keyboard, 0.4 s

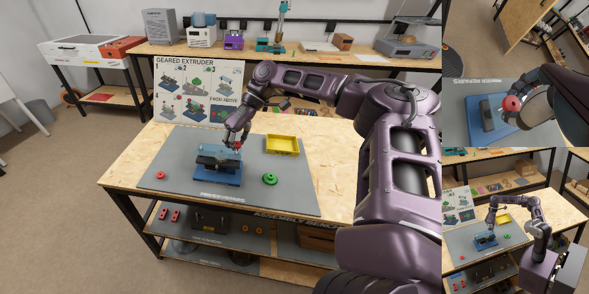R 48 344 398, -1 100 0, -82 -1 -57, 21, tips 12 23 104, 20 56 105, 6 57 105, -8 36 47, -18 35 43. Base. Head -24 42. Camera 493, 0 67 74, 100 0 0

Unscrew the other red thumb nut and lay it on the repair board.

> a43 r18 s5 e29 x15 index 1 2 1
